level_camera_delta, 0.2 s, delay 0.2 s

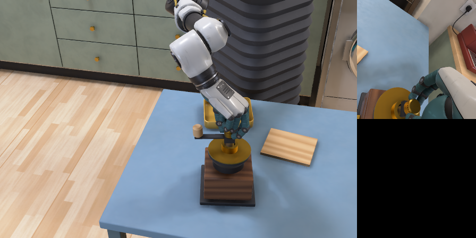R 106 709 870, -1 100 1, 87 1 -49, 18, tips 14 28 124, 24 62 125, 6 61 126, -10 40 61, -21 40 55. Base. Camera 902, -2 61 79, 100 3 0

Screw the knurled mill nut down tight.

R500500500500484500485t502511498i499495498m500494497r500501495l500501497 B500500500
